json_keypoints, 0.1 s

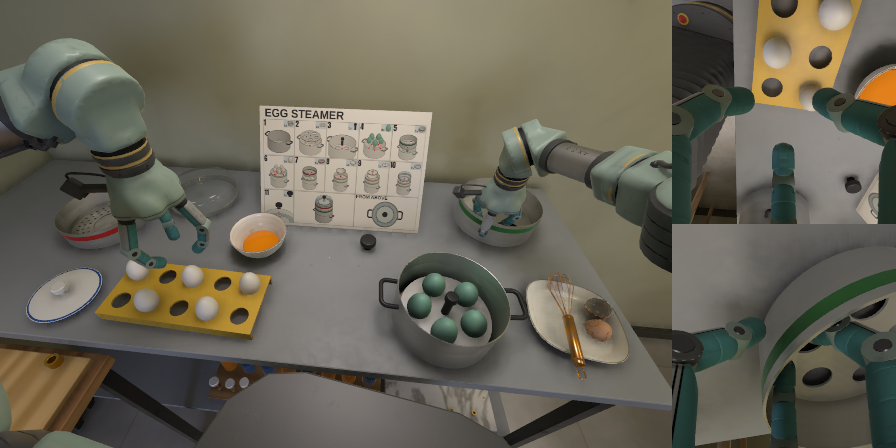R 694 -214 59, 16 -7 -98, 90 -39 17, 30, tips 0 -23 147, 20 12 147, -20 11 147. L 348 343 213, -1 0 -100, 70 71 0, 47, tips 0 31 147, 28 -16 147, -27 -16 147. Base. Head 14 44. Camera 106 21 566, 69 17 -70, 24 -97 0
{"right": {"points": [675.1, -205.0, 177.1, 671.6, -203.8, 54.6, 716.5, -223.4, 63.2], "thumb": [0.0, -23.2, 146.8], "index": [19.7, 11.7, 146.6], "middle": [-19.5, 11.4, 146.7]}, "left": {"points": [348.4, 343.3, 333.1, 371.3, 366.8, 212.9, 324.4, 319.4, 213.2], "thumb": [0.0, 31.0, 146.8], "index": [27.5, -16.0, 147.0], "middle": [-26.8, -16.1, 146.6]}, "base": [0.0, 0.0, 0.000], "head": [0.243, 0.769]}

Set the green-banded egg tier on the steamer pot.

{"right": {"points": [673.4, -204.7, 169.2, 670.0, -203.3, 46.7, 714.8, -222.9, 55.3], "thumb": [0.0, -22.9, 147.0], "index": [19.6, 11.5, 146.8], "middle": [-19.9, 11.5, 146.8]}, "left": {"points": [348.3, 343.4, 333.1, 371.1, 366.8, 212.9, 324.4, 319.5, 213.3], "thumb": [0.0, 30.7, 146.8], "index": [27.7, -16.7, 146.9], "middle": [-26.4, -16.1, 146.5]}, "base": [0.0, -0.2, 0.000]}
